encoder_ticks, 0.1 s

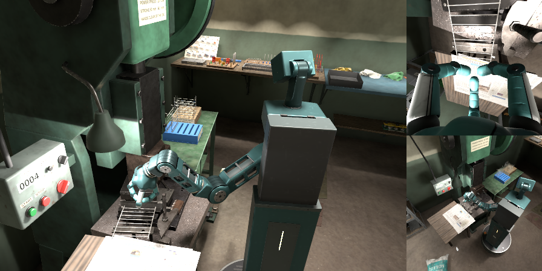R joints -119 56 85 -35 -99 -140, -147 548 989, -7 24 -97, -45 -87 -18, 15, tips 0 -16 136, 13 8 137, -13 8 136. Torso joints 545. Base. Camera -989 247 1754, 88 7 -47, 9 -100 3
690,2686,3015,1647,924,458,15,0,-16,136,13,8,137,-13,8,136,545,0,0,2048

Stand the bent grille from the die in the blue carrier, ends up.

727,2709,2849,1687,1000,486,15,0,-16,136,14,8,136,-14,8,136,545,0,0,2048
